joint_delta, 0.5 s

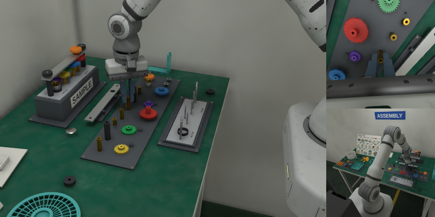R joints 12 44 98 0 38 45, 610 -114 43, -1 0 -100, 83 55 -1, 10. Torso joints 511. Base. Camera 307 709 568, 19 -82 -54, -97 -25 3

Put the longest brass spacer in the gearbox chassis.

R534392610500497586490 B500500500
